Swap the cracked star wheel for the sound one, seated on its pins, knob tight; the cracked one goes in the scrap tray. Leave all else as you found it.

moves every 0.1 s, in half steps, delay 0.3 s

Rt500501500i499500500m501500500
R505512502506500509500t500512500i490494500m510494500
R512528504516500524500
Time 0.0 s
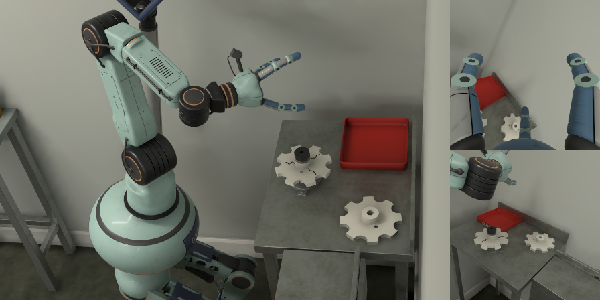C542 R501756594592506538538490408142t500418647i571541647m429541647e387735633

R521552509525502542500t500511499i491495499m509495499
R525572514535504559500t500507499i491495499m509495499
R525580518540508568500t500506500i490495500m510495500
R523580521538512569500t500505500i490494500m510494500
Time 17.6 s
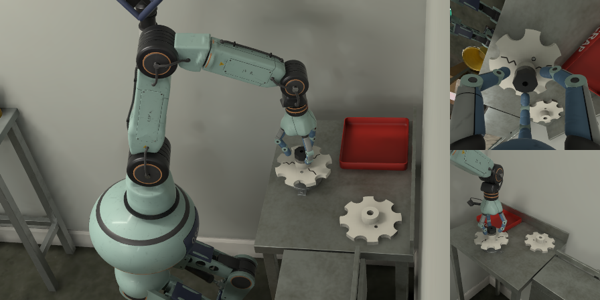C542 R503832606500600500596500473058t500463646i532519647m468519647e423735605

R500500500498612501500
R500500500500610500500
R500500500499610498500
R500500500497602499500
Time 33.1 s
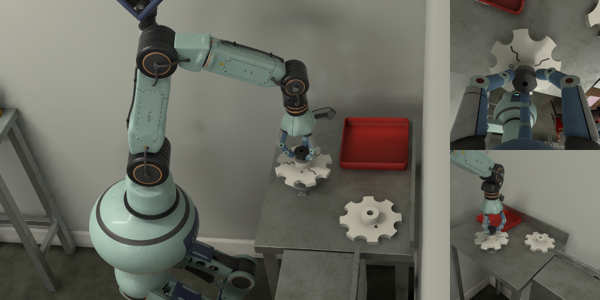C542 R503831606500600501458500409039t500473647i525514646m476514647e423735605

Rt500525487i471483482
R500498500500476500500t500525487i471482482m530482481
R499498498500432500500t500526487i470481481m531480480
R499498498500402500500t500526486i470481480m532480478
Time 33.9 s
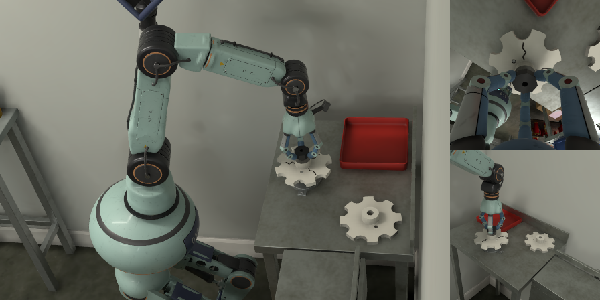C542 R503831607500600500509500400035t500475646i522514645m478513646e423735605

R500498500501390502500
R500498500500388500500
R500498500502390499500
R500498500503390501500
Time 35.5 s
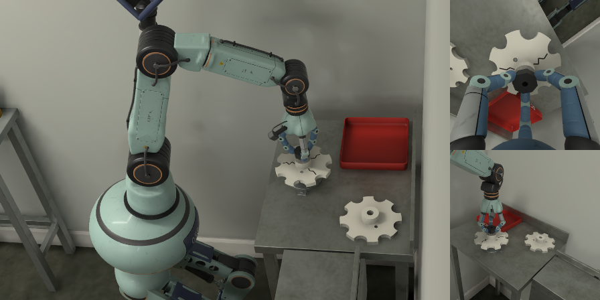C542 R503831607500600500475500597035t500475646i522513646m478513646e423735605

R500494500500388500500
R499494498500414500500
R497498499500458500500
hold
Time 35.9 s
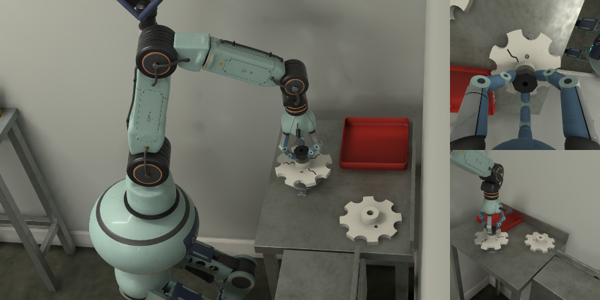C542 R503831607500600500412500547035t500475646i522513645m478514646e423735605

R500500500
hold
R500490500
R500470500
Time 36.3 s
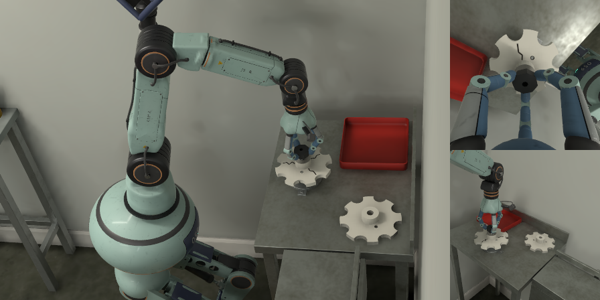C542 R503830606500600500402500520035t500475646i522513645m478514646e422735605

R506462519500510500500i470480480m530479479
R512468551500526500500
R518482581500542500500
R521496600500550500500
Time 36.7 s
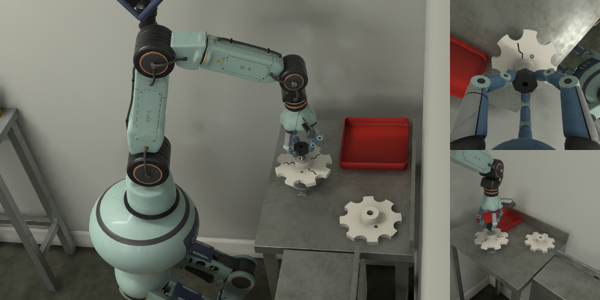C542 R503826607501600500402501521035t500475646i522513645m478514646e421735605

R522504603500554500500
R523508605500554500500
R519520596500550500500
R517544579502542499500
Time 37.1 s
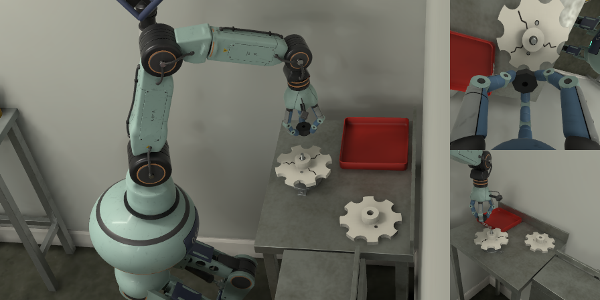C542 R507823625500600499413501550035t500475646i522513645m478513646e424735607

R511566554502528499500
R505580524502514499500
R500586506
R500582500
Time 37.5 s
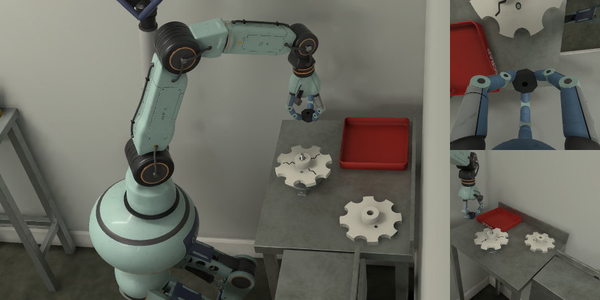C542 R511830644500600499435500576035t500475646i522513645m478513646e434739613

R499568498
R499546498
R498524501
hold
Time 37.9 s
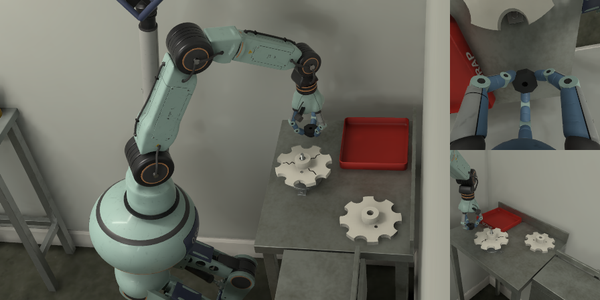C542 R511848646500600500438500579035t500475646i522513645m478513646e441743616

R500500500
hold
Ri471479480m530478479
hold
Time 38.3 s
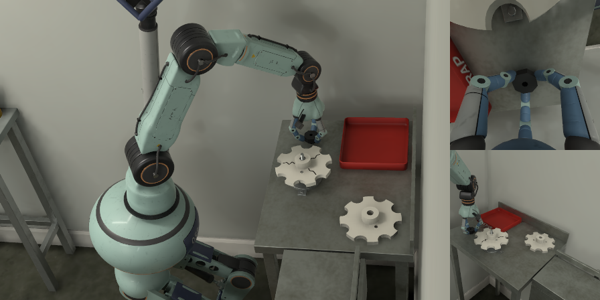C542 R511852646500600500438500578035t500475646i522513645m478513646e443744617

hold
R500500500t500514494i484489492m516488492
Rt500501500i499500500m501500500
Rt500498500i502501500m498501500
Rt500497500i503502500m497502500
Rt500490500i509505500m491505500
Rt500484499i514508500m486508500
Rt500487500i510506501m489506501
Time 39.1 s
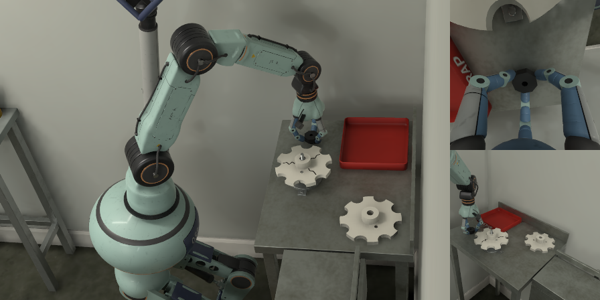C542 R511852646500600500438500578039t500473647i524514646m477514646e443744617

Rt500494500m494503500
hold
hold
R500490500
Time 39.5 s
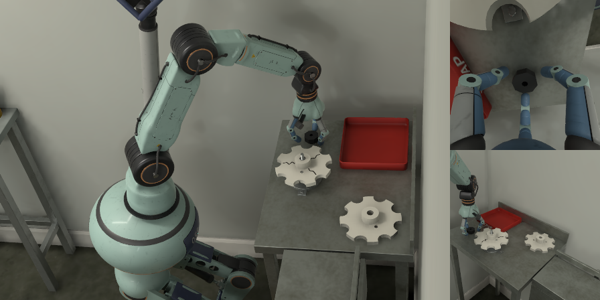C542 R511852646500600500438500578065t500459646i535520646m466521647e443744617

R500468500
R502442499
R500418500
R499408492500504500500
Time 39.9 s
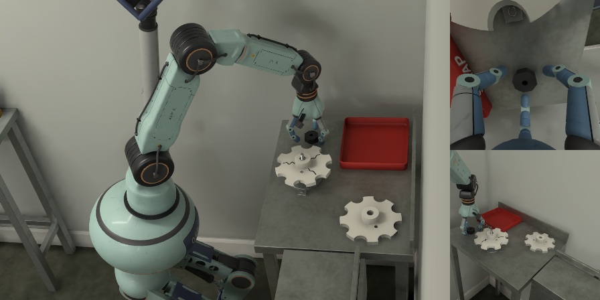C542 R511851646500600500438500578068t500458647i537521647m464521646e443744617

R495408476500512500500
R491430450501526502500
R485460420501542502500
R479486399498552501500
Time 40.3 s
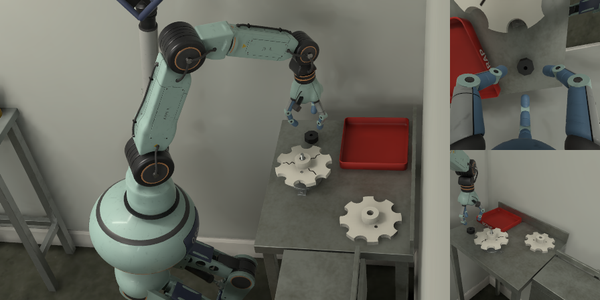C542 R511833644501600500440500580068t500458647i537521647m464521646e436740614

R476496391498554501500
R477502395498554501500
R479508399498554501500
R483526421498542501500
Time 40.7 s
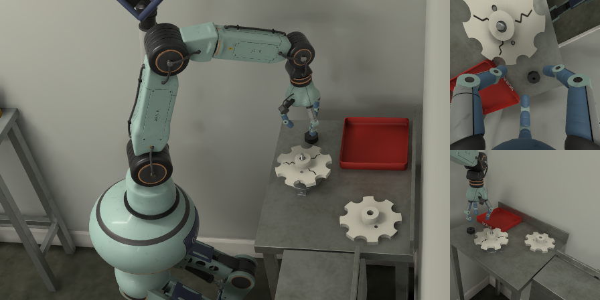C542 R507825626500600500468500595068t500458647i537521647m464521646e428737609

R489550457498522501500
R499560486
R501552497
R500532500
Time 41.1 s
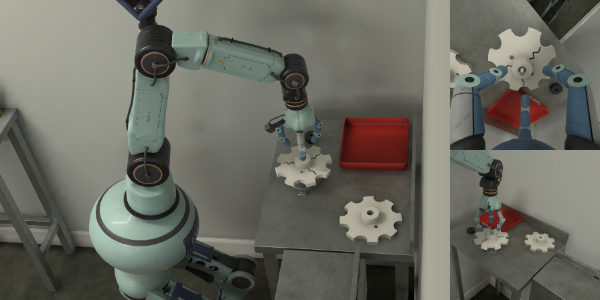C542 R503829607500600501502499600068t500458647i537521647m464521646e422735605

R498514501
hold
hold
hold
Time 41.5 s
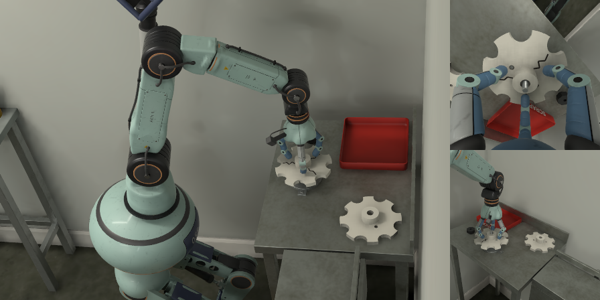C542 R503839606500600500503500600068t500458647i537521647m464521646e426736605

hold
Rt500512500i489494500m510494500
hold
Rt500512500i489494500m510494500
Rt500511500i489494500m510494500
Rt500504499i494497498m505497499
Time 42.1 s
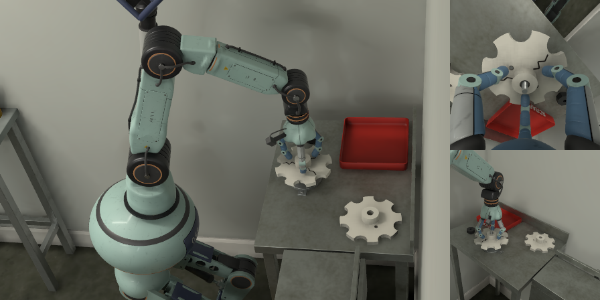C542 R503839606500600500503500600058t500464647i532519647m468519647e426736605

Rt500513495i484490492m516490493
Rt500520490i476486485m525485485
Ri477487487m524486486
R500490500i477487487
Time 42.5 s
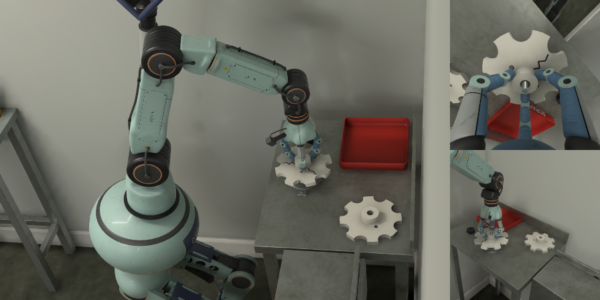C542 R503839606500600500503500600039t500473647i523514647m475515647e426736605

R500474500m524487487
R500456500
R500440500
R504430500t500522489i474485484m527485484
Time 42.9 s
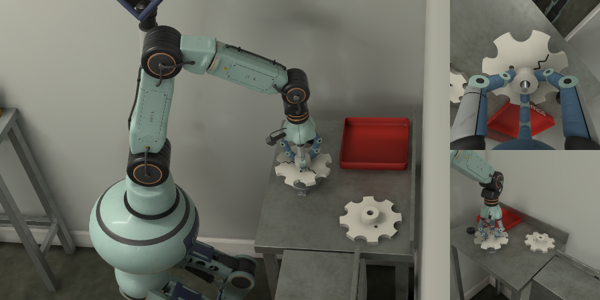C542 R503837606500600500503500600036t500474646i522513646m477513646e426736605

R510430503t500524487i471483481m530483481
R531448513t500527486i468481478m533481478
R564474530t500526486
R590496542
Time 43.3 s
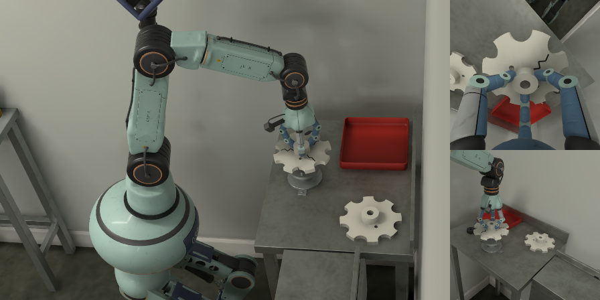C542 R503824607500600500503500600035t500475645i522513645m477513645e421735605

R597508543
R593514543
R593522544
R590530542
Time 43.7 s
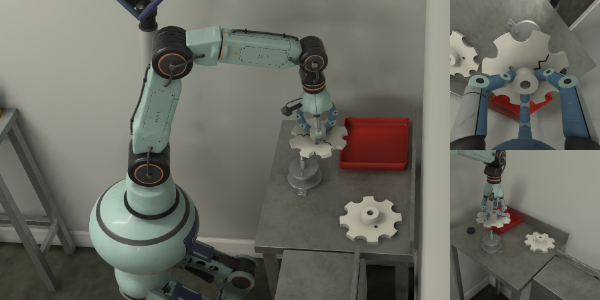C542 R518819613499600500503500600035t500475645i522513645m477513645e431738606

R587536540
R582536538
R580538537
R568534531
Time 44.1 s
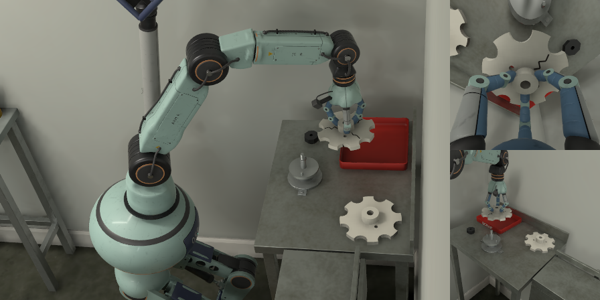C542 R538825622499600500503500600035t500475645i522513645m477513645e451749611

R552526522
R531514513
R513504506
hold
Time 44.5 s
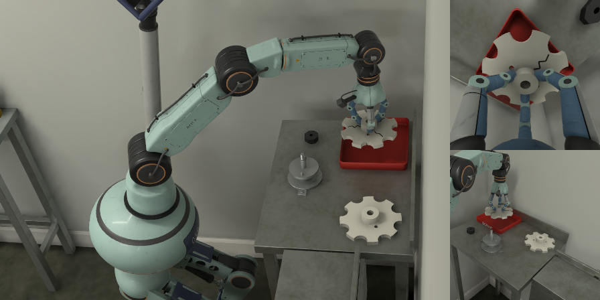C542 R553832630499600500503500600035t500475645i522513645m477513645e467764616

R500498500
hold
hold
R498520501
R498542501
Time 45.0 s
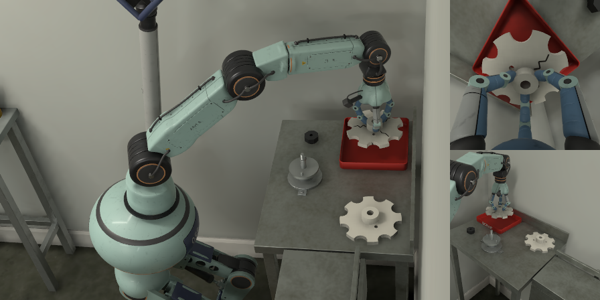C542 R556834631500600500503500600035t500475645i522513645m477513645e471769617

R500556500
R500560500
R497550499m533482478
R499532498
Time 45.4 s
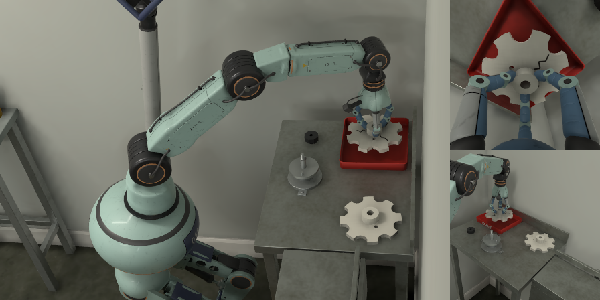C542 R556840631500600500503500600035t500475645i522513645m477513645e471769617

R500514500
hold
hold
hold
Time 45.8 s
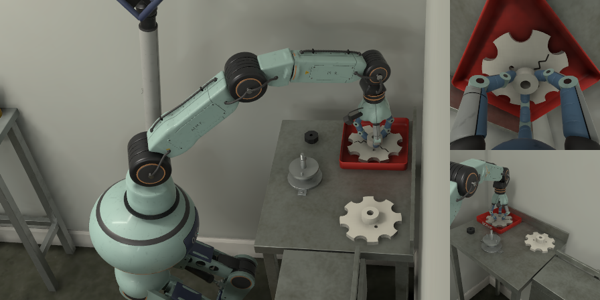C542 R556849631500600500503500600035t500475645i522513645m477513645e472771617

Rt500513494i483489491m518490491
R500502500t500499500i499500500m501500500
Rt500498500i502501500m498501500
Rt500497500i503502500m497502500
Rt500490500i509506500m491505500
Rt500484501i513508501m487507501
Rt500488501i511506501m490505501
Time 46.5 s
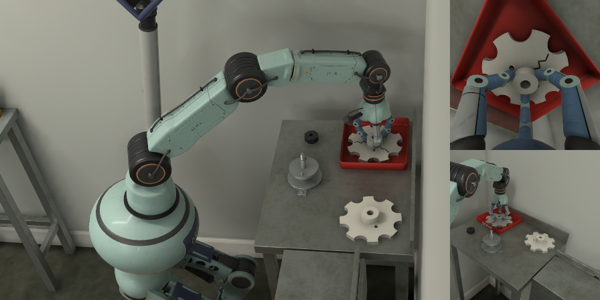C542 R556849631500600500503500600040t500473645i524514646m476514646e472771617

Rt500494501i506503501
Rm499501500
hold
R500490500
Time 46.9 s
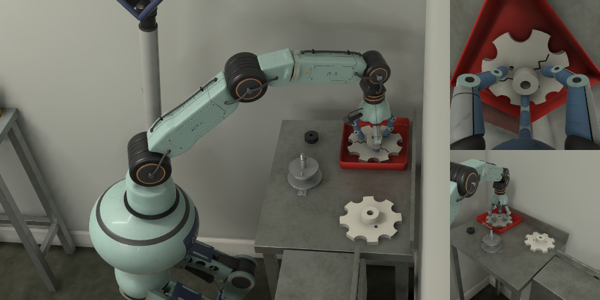C542 R556849631500600500503500600066t500459646i535521647m465520647e472771617

R500470500
R498452490
R496436474500496500500
R492444447500488500500
R485472420500482500500
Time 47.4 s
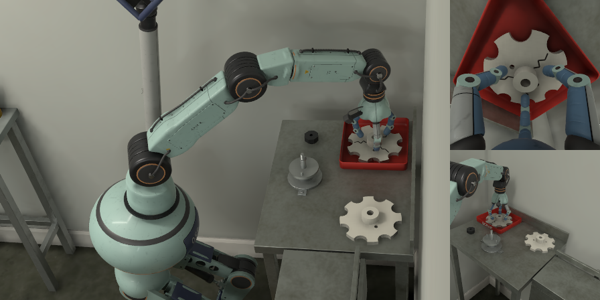C542 R556847631500600500503500600067t500458647i536521647m464521647e472771617

R480492402500480500500
R481500400500480500500
R481500398500478500500
R481500398500478500500
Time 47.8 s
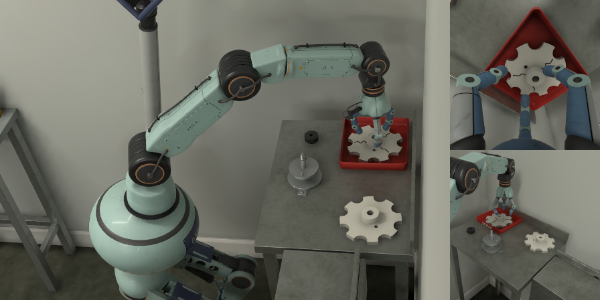C542 R554836620500600500495500600067t500458647i536521647m464521646e468765612

R481500400500478500500
R481500398500478500500
R481500398498480501500
R482500395498480501500
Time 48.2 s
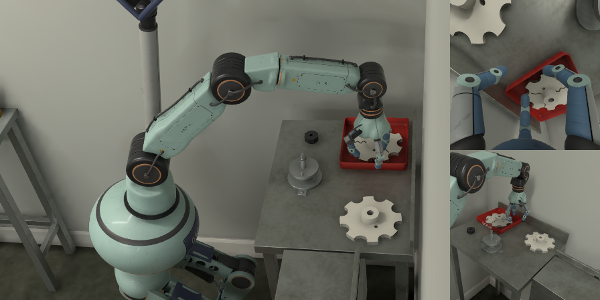C542 R550836598500600500479500598067t500458647i536521647m464521646e464761603

R481502400500478500500
R482504406500480500500
R486512428498484501500
R492526458
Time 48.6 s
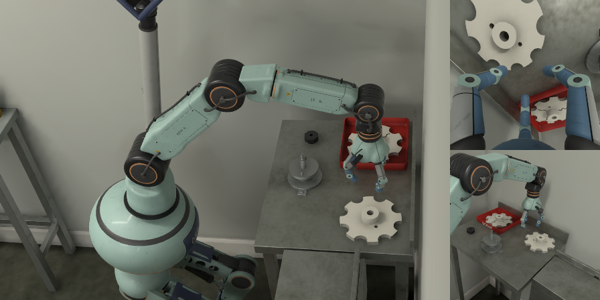C542 R546836576500600500464500593067t500458647i536521647m464521646e462760595

R498526484500496500500
R500514496
hold
hold
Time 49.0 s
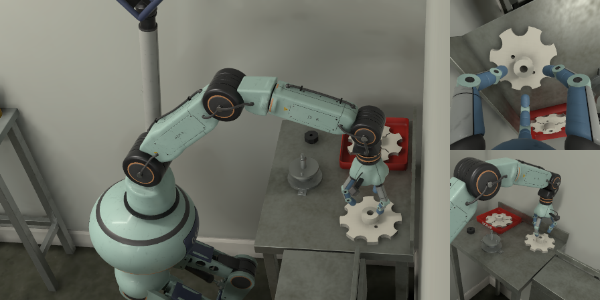C542 R543839560500600500453500588067t500458647i536521647m464521646e462762588

hold
hold
R500510500
R500522500
R500530500
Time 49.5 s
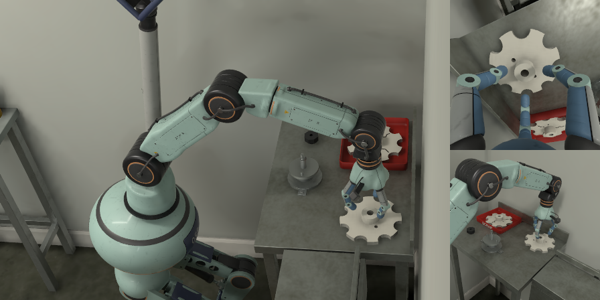C542 R543841560500600500453500588067t500458647i536521647m464521646e462762588

R499530498
R499528498
R499524498
R500514500
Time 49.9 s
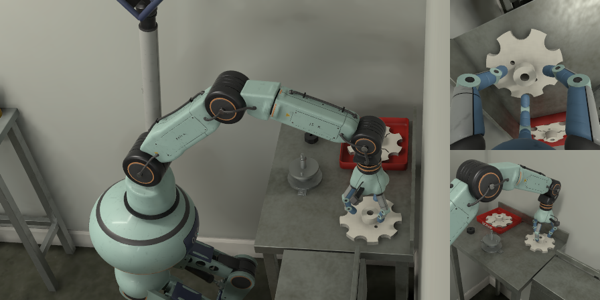C542 R543846560500600500453500588067t500458647i536521647m464521646e463763588

hold
hold
hold
Rt500512500i489494500m510494500
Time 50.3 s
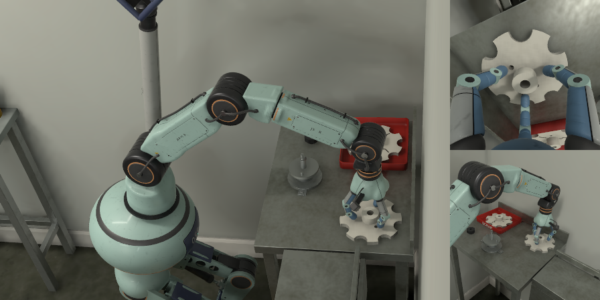C542 R543850559500600500453500588067t500458647i536521647m464521646e464764587

hold
Rt500512500i489493500m510494500
Rt500511500i490494500m510494500
Rt500508497i490494496m509495497
Rt500517493i479488489m520488490
Rt500525486i469482479m531482480
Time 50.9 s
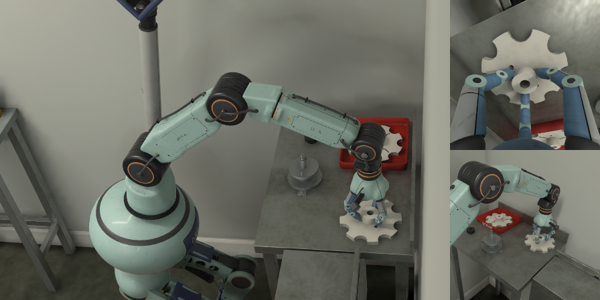C542 R543850559500600500453500588046t500470647i527516647m473516647e464764587

Rt500523489i472484482m528484483
R500486500t500519491i476486486m523487487
R500466500t500518492
R494446507500502500500
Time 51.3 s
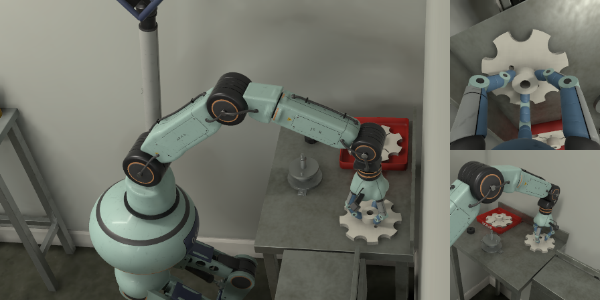C542 R543850559500600500453500588036t500474646i522513646m477513646e464764587

R484428519500506500500m524487487
R468426539500512500500t500521490i473483483m527485484
R450438559498520501500t500524488i470482480m530484481
R437448573498524501500t500527486i467480477m533482478
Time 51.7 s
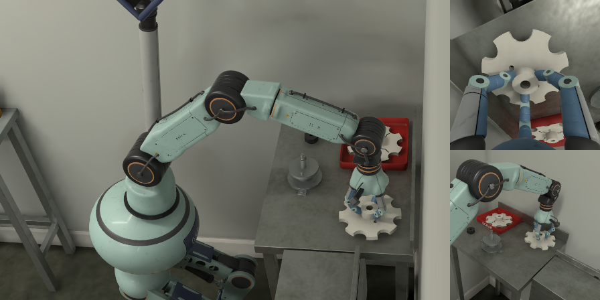C542 R542844560500600500453500588035t500475646i522513646m477513646e462762588

R434454578500524500500
R434458578501524502500
R435464575501526502500
R437476575501524502500
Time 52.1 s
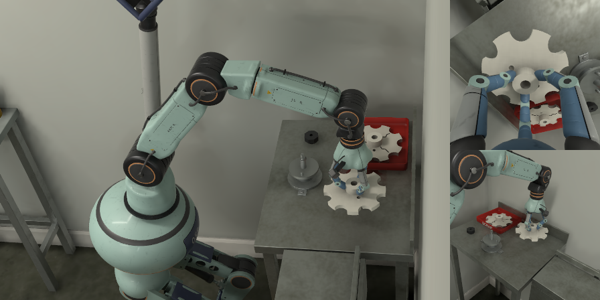C542 R533830571500600499465501594035t500475645i522513646m478513645e451750595

R438486572501524502500
R438496572500524500500
R441502569500522500500
R449502561503518501500
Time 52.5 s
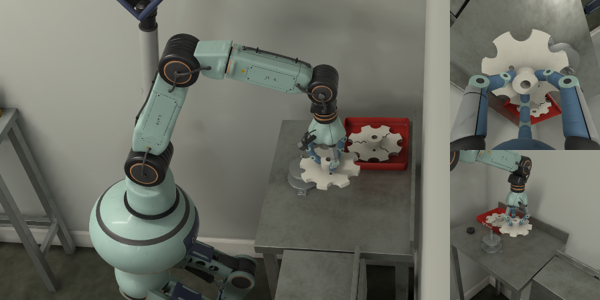C542 R519823588500600499483501598035t500475645i522513646m478513645e435740602

R460502546503514501500
R475502529501510502500
R490500513
hold
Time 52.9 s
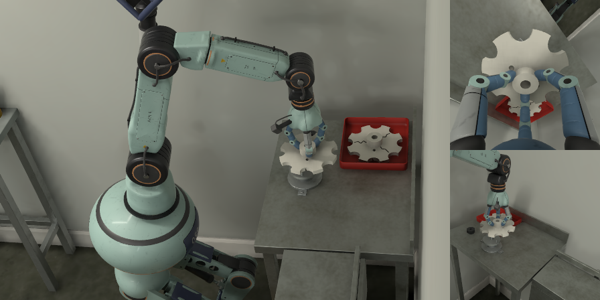C542 R506823603501600500499500600035t500475645i522513646m478513645e423735605

hold
hold
hold
R500510500
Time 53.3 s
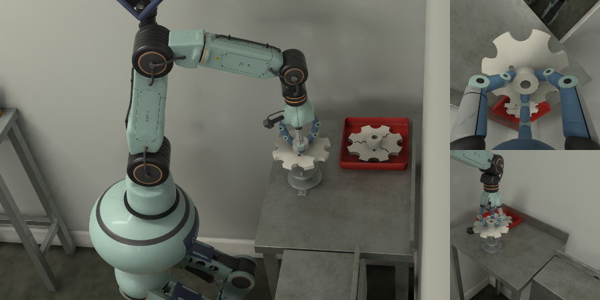C542 R503823607500600500503500600035t500475645i522513646m478513645e421734605

R500522500500502500500
R502528499
R502530499
R500530500
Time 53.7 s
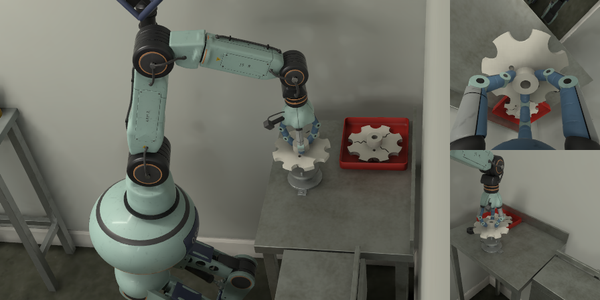C542 R503825607500600500503500600035t500475645i522513646m478513645e421734605

R498530501
R500528500
R499524498
R500518500
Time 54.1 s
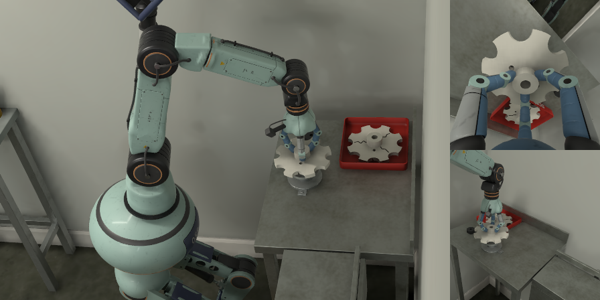C542 R503832607500600500504500600035t500475645i522513646m478513645e423735605

R498516501
R500514500
R500514500
hold
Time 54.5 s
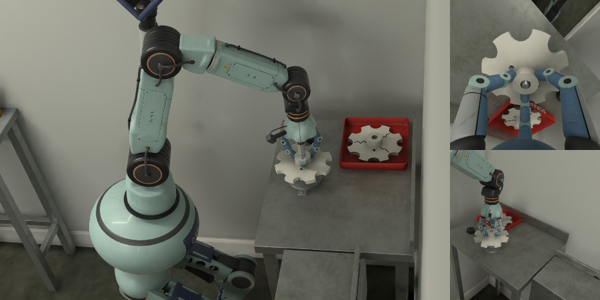C542 R503837607500600500504500600035t500475645i522513646m478513645e426736605

hold
hold
hold
hold
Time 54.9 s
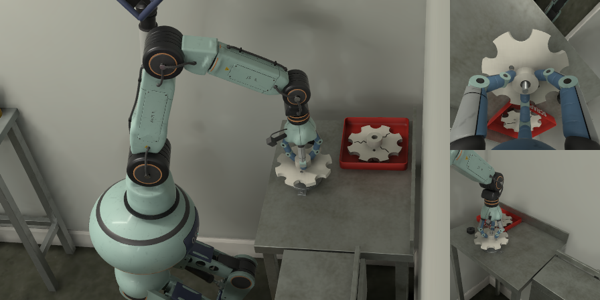C542 R503839607500600500504500600035t500475645i523513646m478513645e427736605

R500502500t500514494i482489491m518491491
Rt500499500i499500500m501500500
Rt500498500i502501500m498501500
Rt500496500i503502500m497502500
Rt500490500i509505500m491505500
Rt500484500i513508500m486508500
Rt500489501i510506500m489506501
Ri505503500m494503501
hold
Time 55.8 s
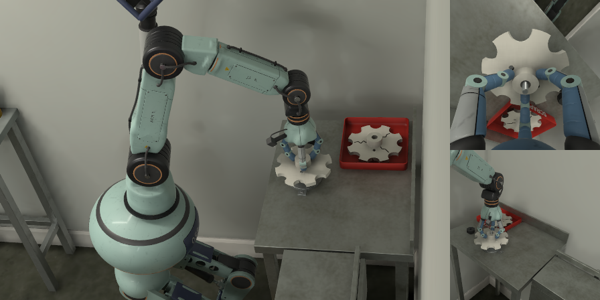C542 R503839607500600500504500600044t500470646i527515646m474515646e427736605

hold
R500490500
R500474500
R500454506500496500500
